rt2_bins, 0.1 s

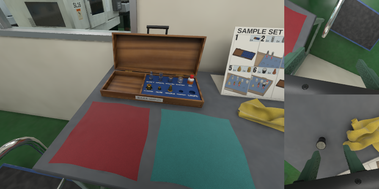R 383 -624 126, 9 -7 -99, 58 82 -1, 50. L 461 381 249, 0 0 -100, 0 100 0, 110. Base. Head -5 40. Camera 241 -7 372, 76 -7 -64, -9 -100 0

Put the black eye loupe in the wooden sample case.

0 124 121 123 128 128 128 140 128 128 128 128 128 128 0 128 128 128 128 128
